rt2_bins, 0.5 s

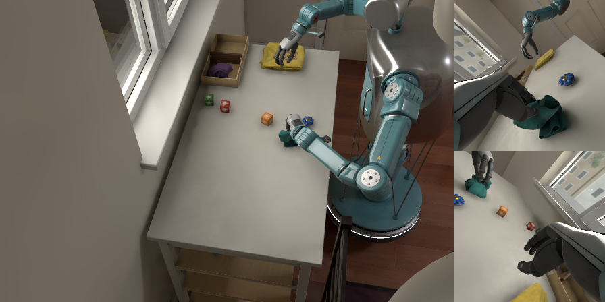R 465 -224 114, 14 11 -98, 76 63 18, 26, tips 15 26 124, 21 67 125, 4 68 126. L 432 136 69, 15 -38 -91, -33 85 -41, 2, tips 14 -33 124, 22 -50 126, 4 -50 126. Base. Camera 496 1369 1423, 10 -63 -77, -99 -9 -6

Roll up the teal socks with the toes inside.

0 128 128 128 128 128 128 185 128 128 128 128 128 128 128 128 128 126 151 106 93 116 159 255 128 127 128 128 129 127 128 128 128 128 128 128
